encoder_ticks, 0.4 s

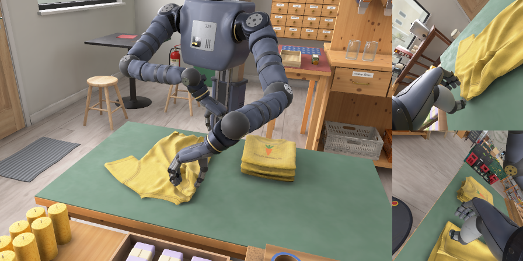R joints 59 -2 -90 95 70 -58 -19, 285 208 63, 0 0 -100, -37 93 0, 38, tips 15 21 124, 21 73 125, 4 74 125, -13 74 122, -28 76 110. L joints 45 39 -27 58 84 -74 -77, 630 351 62, 15 -1 -99, -37 93 -7, 38, tips 15 -21 124, 21 -73 125, 4 -73 125, -13 -74 122, -27 -76 110. Torso joints 696. Base. Camera 1229 832 583, -72 -55 -43, -62 78 3
2717,2027,1030,3131,2845,1383,1837,38,15,21,124,21,73,125,4,74,125,-13,74,122,-28,76,110,2557,2497,1741,2705,2999,1201,1168,38,15,-21,124,21,-73,125,4,-73,125,-13,-74,122,-27,-76,110,696,0,0,2048

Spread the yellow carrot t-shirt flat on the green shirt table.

2712,2018,1021,3110,2840,1385,1829,36,15,21,124,21,72,125,4,73,125,-13,73,122,-28,75,109,2543,2496,1748,2701,3004,1215,1148,35,15,-22,124,21,-71,125,4,-72,125,-13,-73,122,-27,-75,110,696,0,0,2048
